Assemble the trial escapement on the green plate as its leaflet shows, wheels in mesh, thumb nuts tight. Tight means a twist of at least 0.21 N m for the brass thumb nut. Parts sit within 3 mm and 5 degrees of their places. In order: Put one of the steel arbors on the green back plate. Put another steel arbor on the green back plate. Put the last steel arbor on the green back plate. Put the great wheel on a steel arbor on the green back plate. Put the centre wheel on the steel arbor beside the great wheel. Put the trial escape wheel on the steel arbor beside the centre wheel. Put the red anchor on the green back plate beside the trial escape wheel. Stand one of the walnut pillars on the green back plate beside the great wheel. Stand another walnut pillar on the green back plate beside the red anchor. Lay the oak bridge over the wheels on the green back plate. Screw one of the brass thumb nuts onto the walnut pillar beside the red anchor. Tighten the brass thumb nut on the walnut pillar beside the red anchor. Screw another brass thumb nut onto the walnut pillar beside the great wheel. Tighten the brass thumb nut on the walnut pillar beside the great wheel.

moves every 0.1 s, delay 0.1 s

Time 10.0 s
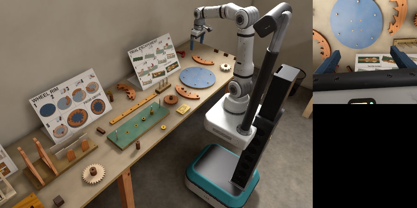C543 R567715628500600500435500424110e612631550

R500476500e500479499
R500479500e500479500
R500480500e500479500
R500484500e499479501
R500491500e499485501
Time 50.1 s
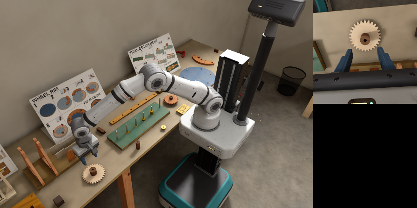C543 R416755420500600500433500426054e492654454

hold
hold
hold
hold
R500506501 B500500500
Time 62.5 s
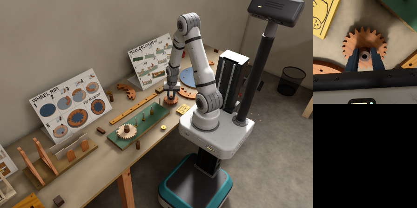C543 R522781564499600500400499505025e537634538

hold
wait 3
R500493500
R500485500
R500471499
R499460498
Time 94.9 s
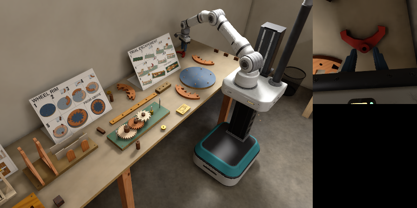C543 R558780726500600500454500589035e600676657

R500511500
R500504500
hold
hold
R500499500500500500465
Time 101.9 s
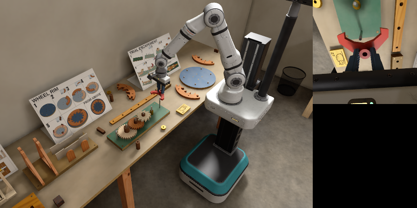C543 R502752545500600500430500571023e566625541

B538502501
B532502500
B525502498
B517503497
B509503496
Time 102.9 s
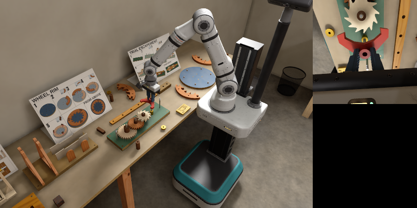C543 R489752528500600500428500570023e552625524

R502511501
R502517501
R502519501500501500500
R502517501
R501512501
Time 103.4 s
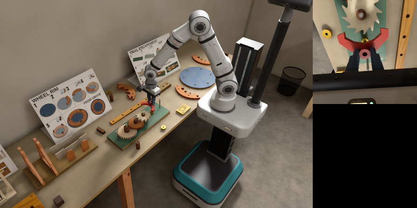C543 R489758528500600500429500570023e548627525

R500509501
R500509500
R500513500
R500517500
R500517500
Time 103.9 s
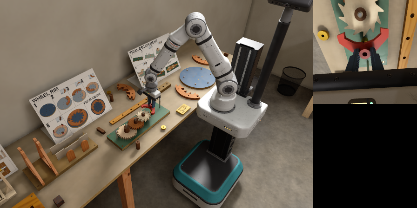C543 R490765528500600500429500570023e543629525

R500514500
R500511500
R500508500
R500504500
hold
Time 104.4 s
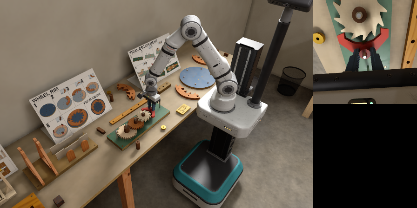C543 R490771528500600500429500570023e538633526

hold
R500502500500500500512
hold
hold
hold
hold
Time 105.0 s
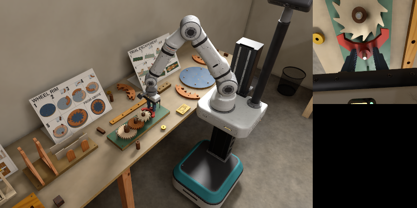C543 R490772528500600500429500570035e538633525

R500499500
hold
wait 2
R500494500
R500487500
R500479500
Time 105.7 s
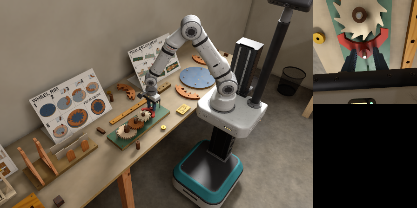C543 R489770528500600500429500570035e538633525

R500476497500499500500
R497480489500495500500
R494489479500491500503
R490497468500487500500
R488501460500484500500
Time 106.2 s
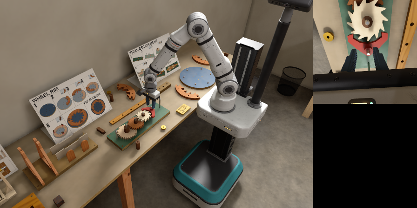C543 R488762522500600500423500564035e545628523

R487502455500482500500
R487502454500482500500
R486502455499482500500
R487502455499482500503
R487502455499482500500
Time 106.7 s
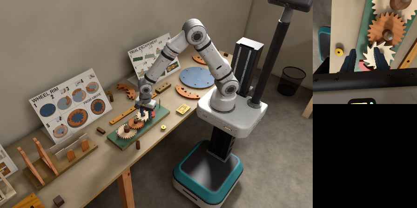C543 R482762502500600500408500539038e540632512

R487502454500482500500
R487502455500482500500
R487503455500482500503
R488502457499482500500
R489502461499484500500
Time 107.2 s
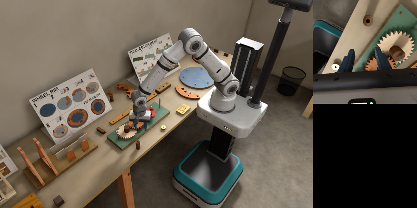C543 R474764476500600500400500504044e536638500

R491506470499488500500
R493511479500491500500
R497512489
R499509496
R500504500
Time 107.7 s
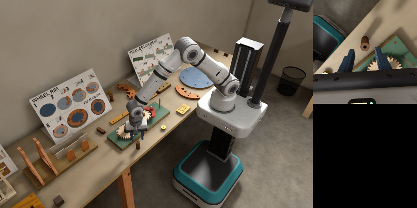C543 R471768464501600500401501487044e531644492

hold
R500501500
hold
R500500500500500500495
R500503500
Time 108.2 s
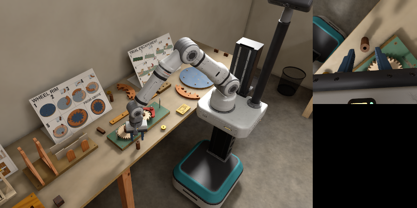C543 R471769464500600500401500488044e531645492

R500508500500499500491
R500516500
R500521500499500501500
R500521500
R500518501500500500500
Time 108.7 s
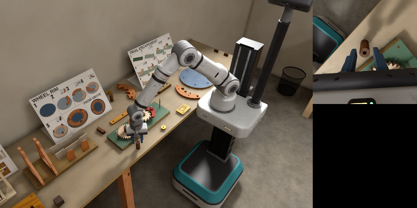C543 R471776464500600499401500487035e528647491

R500512500
R500507500
R500503500
hold
hold
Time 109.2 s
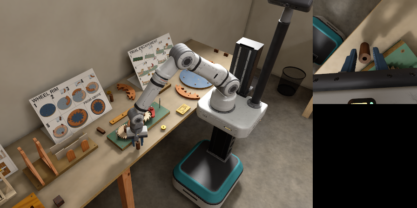C543 R471781464500600500401500487035e526651489

R500499500500500500465
hold
hold
hold
hold
hold
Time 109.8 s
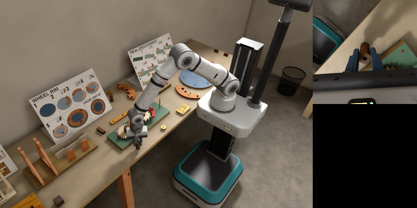C543 R471781464500600500401500487023e526651489

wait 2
R501494500
R501487500
R500473501
R498463501500499500500
R492456503500495500500
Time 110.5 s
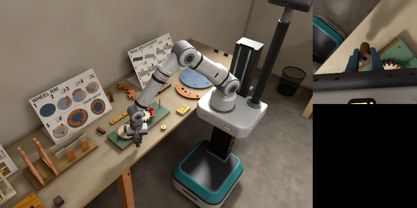C543 R471773464500600500401500487023e528648491

R486456506500490500500
R478463508500486500500
R474473509500483500500
R472481509500482500500
R472485510500481500500
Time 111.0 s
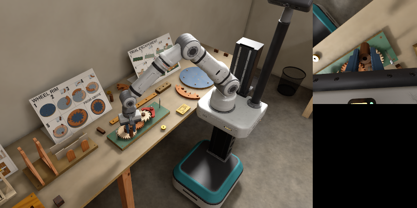C543 R461755467500600499406500465023e532642496

R473487510500481500500
R473488510501482500500
R473488510501482500500
R473489509500483500500
R477494508500486500500
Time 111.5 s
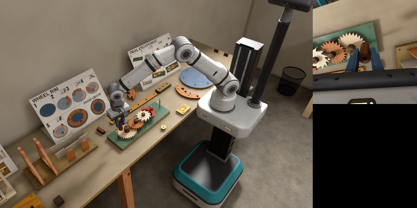C543 R447748472500600500423500436023e526647498

R483501506500489500500
R491507503500493501500
R496507502
R500505501
R500502500
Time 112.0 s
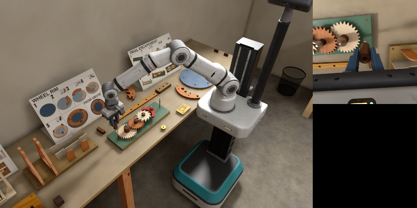C543 R440750474500600500432500426023e522651499

hold
hold
R500503500500500499500
R499507500
R499509500
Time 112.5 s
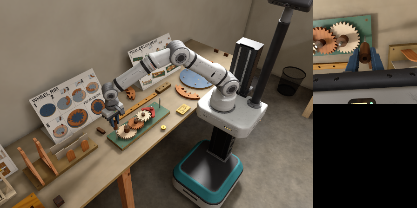C543 R440751474501600500432500426023e521652499

R500509500
R501512500
R500518500
R500524500
R500528500
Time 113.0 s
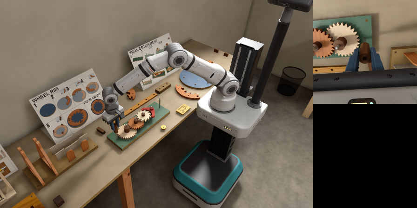C543 R440758474501600500432500426024e519655499

R500535500
R499534499
R500523500
R500517499
R500512500
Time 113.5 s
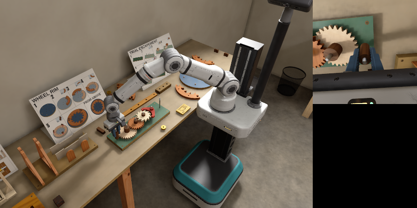C543 R440772474501600500432500426022e515661497

R500508500
R500504500
hold
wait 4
R500498499
hold
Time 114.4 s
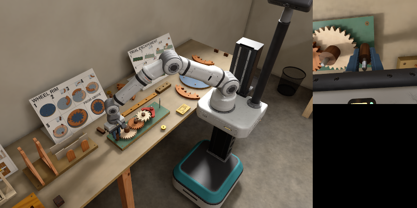C543 R440775474501600500432500426022e513664497

hold
hold
R500499499500500500513
hold
hold
hold
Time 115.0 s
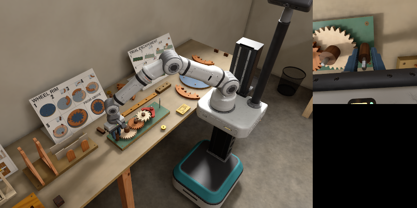C543 R440775474501600500432500426031e514663497

hold
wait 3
R500493501
R500485501
R500473500
R501465500
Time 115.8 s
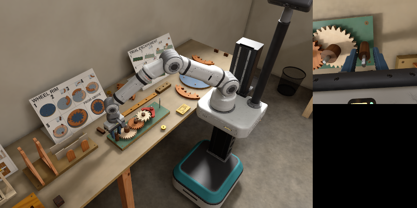C543 R440772474501600500432500426035e514662497

R500463502500499500500
R500468506500498500500
R497479516501494501500
R494491527501490501503
R492500538502486502500
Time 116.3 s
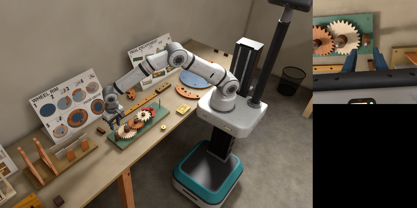C543 R439756477500600500435500424035e519654500

R489504547502483502500
R489504550502482503500
R489505550501482503500
R489505550501481503500
R489505550501481503500
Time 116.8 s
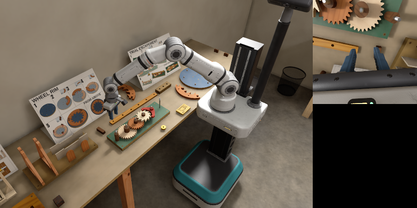C543 R435757497496600502457500410038e518653511

R488505550501481504503
R488505550501481504500
R489505549501481503500
R489505549501482503500
R489504549500482503500
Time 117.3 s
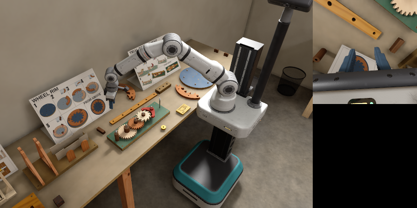C543 R428760526489599500493500400041e516655524

R489504549500481504500
R489505549499481504503
R489505549499481504500
R489504547500482503500
R490505543500483503500
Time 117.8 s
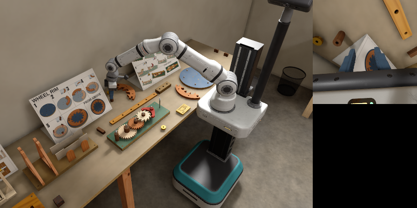C543 R422763551483598495526499404043e513661539

R492508533499487502500
R495512523499491502500
R497512512500495501500
R499510504
hold
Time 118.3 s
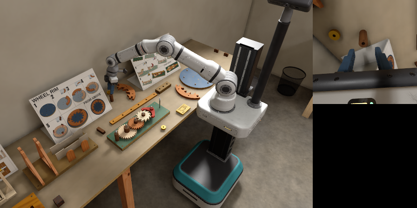C543 R419767566482598490546499411044e510670548

hold
hold
R501504500500500500496
R500509501500500500491
R500516501
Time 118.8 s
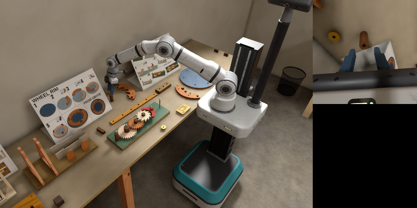C543 R419770567482598490546500411036e510671548

R500520501
R501521500
R500518500
R500512500
R500508500
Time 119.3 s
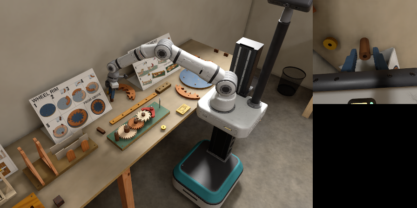C543 R419778567482598490546499411035e508676549

hold
hold
hold
R500499500501500501465
R500500500
R500500500500500500500
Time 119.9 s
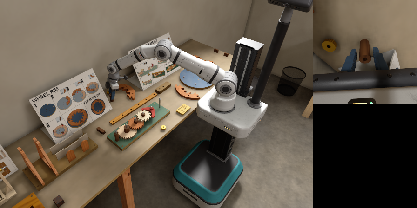C543 R419781567481598491546500411035e508677549

hold
hold
hold
hold
hold
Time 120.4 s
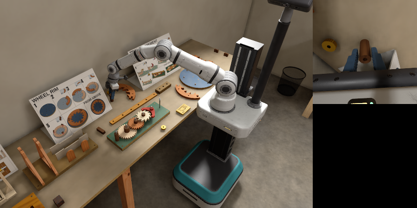C543 R419781567481598491546500411024e507677549

hold
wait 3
R500493500
R501485500
R501472500
R503462499
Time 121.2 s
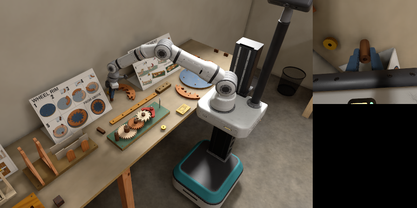C543 R419778567481598491546500411022e508675549

R511457497500498500500
R522459493500496500500
R535469489500494500500
R545479486500492499500
R551487485500491499500
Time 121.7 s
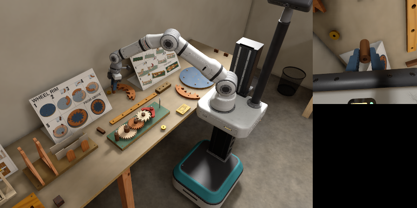C543 R425760565481598490549501413022e517658546

R553490484499490499500
R554491484499490500500
R553491484500490500500
R553491484500490499500
R553491483500490499500
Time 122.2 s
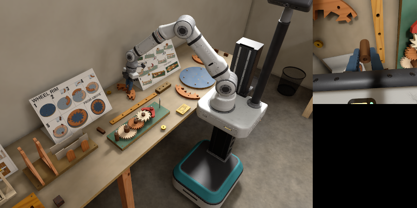C543 R452754557483598487563500422022e535638542

R553491484500490499500
R553491484500490499500
R553491484500491499500
R551491484499491499500
R547492486499491500500
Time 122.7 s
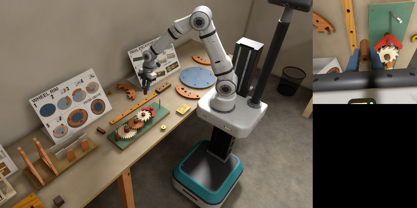C543 R482748548486598484577500436022e553625536

R540494488500492500500
R531500491500494499500
R522506493500496499500
R512509497
R505508499
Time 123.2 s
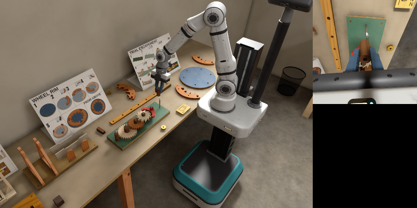C543 R501747542489598482584500446022e566619532

R501505499
hold
hold
hold
R500503502
R501507503
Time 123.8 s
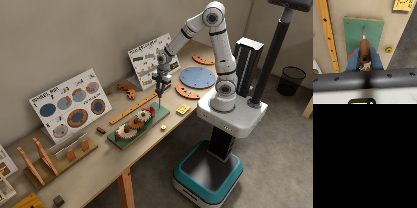C543 R502749542489598482584500446022e565620533

R501509502
R500509501
R500513500
R500518500
R500524500
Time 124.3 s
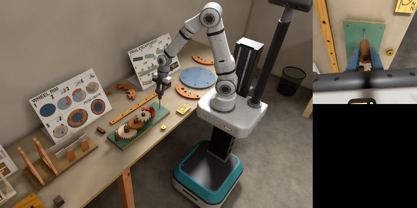C543 R503754543489598482584500446022e561621534

R500528500
R500530500
R500529500
R500524499500500501500
R499518499
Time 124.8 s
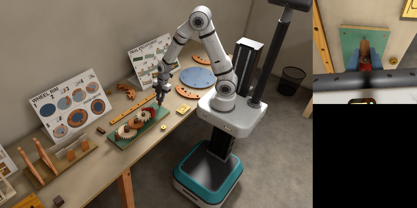C543 R503768543489598482584500446021e549627539

R499512500
R499508500
hold
R500501500
hold
